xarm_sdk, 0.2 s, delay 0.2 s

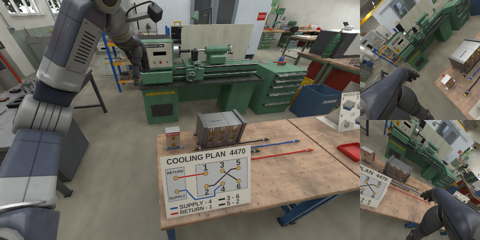R 348 -468 1365, 0 0 -100, 100 0 0, 96, tips 15 -12 123, 21 106 124, 4 106 125, -13 107 122, -28 104 102. L 567 172 1440, 0 0 -100, -100 0 0, 96, tips 15 12 123, 21 -106 124, 4 -106 125, -13 -107 122, -28 -104 102. Base. Head 5 39. Camera 119 4 1611, 78 6 -63, 8 -100 0
right.set_servo_cartesian([347.7, -468.4, 1364.8, -179.8, -0.2, 90.0])
right.set_gripper_position(850)
right.move_thumb(14.9, -12.0, 123.1)
right.move_index(21.1, 105.6, 124.2)
right.move_middle(3.9, 106.3, 125.3)
right.move_ring(-12.6, 106.7, 121.6)
right.move_little(-28.1, 104.4, 102.2)
left.set_servo_cartesian([567.1, 171.5, 1440.3, 179.9, 0.1, -90.0])
left.set_gripper_position(850)
left.move_thumb(15.1, 12.0, 123.1)
left.move_index(21.1, -105.7, 124.2)
left.move_middle(4.0, -106.2, 125.3)
left.move_ring(-12.5, -106.9, 121.5)
left.move_little(-28.1, -104.4, 102.2)
base.move(0.0, 0.0, 0.0)
head.move(4.5, 38.7)

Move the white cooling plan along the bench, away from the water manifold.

right.set_servo_cartesian([347.4, -468.2, 1364.9, -179.9, -0.1, 90.0])
left.set_servo_cartesian([566.8, 171.6, 1440.3, 179.9, 0.1, -90.0])
base.move(20.2, -70.6, 7.3)
